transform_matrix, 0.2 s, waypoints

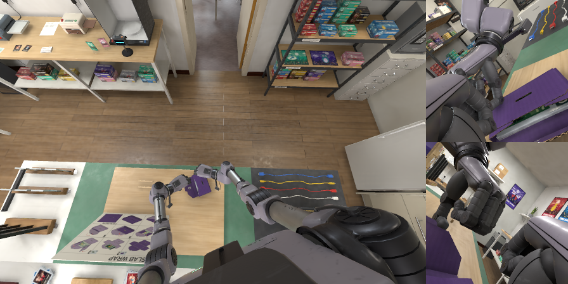R 365 46 54, 34 48 -81, 46 66 59, 6, tips 14 20 108, 22 42 64, 5 40 64, -11 38 59, -27 36 54. L 322 113 55, 7 -29 -96, -20 93 -29, 7, tips 15 -19 108, 21 -39 73, 5 -44 74, -11 -40 66, -27 -38 60. Base. Camera 210 -19 1026, 31 -12 -94, -36 -93 0
right matrix: -0.818 0.465 0.340 0.365 0.576 0.662 0.481 0.046 -0.002 0.588 -0.808 0.054; gripper: 0.006; thumb: 0.014 0.020 0.108; index: 0.022 0.042 0.064; middle: 0.005 0.040 0.064; ring: -0.011 0.038 0.059; little: -0.027 0.036 0.054
left matrix: -0.977 -0.201 0.067 0.322 -0.211 0.934 -0.287 0.113 -0.005 -0.295 -0.956 0.055; gripper: 0.007; thumb: 0.015 -0.019 0.108; index: 0.021 -0.039 0.073; middle: 0.005 -0.044 0.074; ring: -0.011 -0.040 0.066; little: -0.027 -0.038 0.060
base: 0.000 0.000 0.000

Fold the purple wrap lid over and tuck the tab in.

right matrix: -0.818 0.460 0.345 0.362 0.575 0.653 0.493 0.046 0.001 0.601 -0.799 0.053; gripper: 0.008; thumb: 0.015 0.018 0.108; middle: 0.005 0.040 0.063; ring: -0.011 0.037 0.059; little: -0.027 0.036 0.055
left matrix: -0.977 -0.203 0.060 0.321 -0.212 0.938 -0.273 0.125 -0.001 -0.280 -0.960 0.045; gripper: 0.013; thumb: 0.015 -0.023 0.108; index: 0.022 -0.057 0.110; middle: 0.005 -0.044 0.073; ring: -0.011 -0.040 0.064; little: -0.027 -0.038 0.058
